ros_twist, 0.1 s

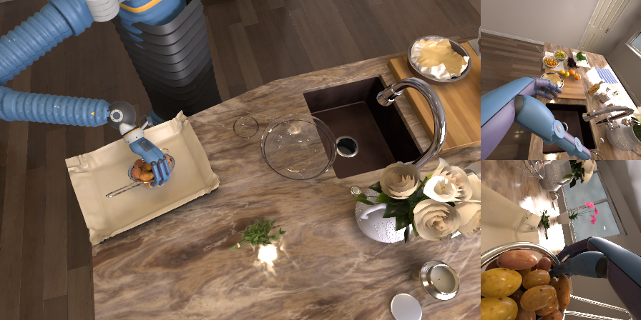R 530 -664 1057, 24 -47 -85, 96 2 27, 0, tips 19 40 145, 26 55 143, 6 47 141, -10 45 137. L 817 64 1467, 56 -58 -59, -50 -80 32, 116, tips 15 27 139, 23 -111 142, 6 -111 142, -11 -112 137. Camera 997 -831 2027, -25 34 -91, 85 52 -4

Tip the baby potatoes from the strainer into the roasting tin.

right_twist: {linear: {x: 0.002, y: 0.005, z: 0.006}, angular: {x: -0.38, y: -0.12, z: 0.04}}
right_gripper: {position: 0.000}
right_thumb: {thumb_x: -0.019, thumb_y: -0.003, thumb_z: 0.002}
right_index: {index_x: -0.007, index_y: -0.034, index_z: -0.029}
right_middle: {middle_x: 0.000, middle_y: 0.000, middle_z: 0.000}
right_ring: {ring_x: 0.000, ring_y: 0.000, ring_z: 0.000}
left_twist: {linear: {x: 0.000, y: -0.001, z: 0.000}, angular: {x: 0.00, y: 0.00, z: 0.00}}
left_gripper: {position: 0.116}
left_thumb: {thumb_x: 0.000, thumb_y: 0.000, thumb_z: 0.000}
left_index: {index_x: 0.000, index_y: 0.000, index_z: 0.000}
left_middle: {middle_x: 0.000, middle_y: 0.000, middle_z: 0.000}
left_ring: {ring_x: 0.000, ring_y: 0.000, ring_z: 0.000}
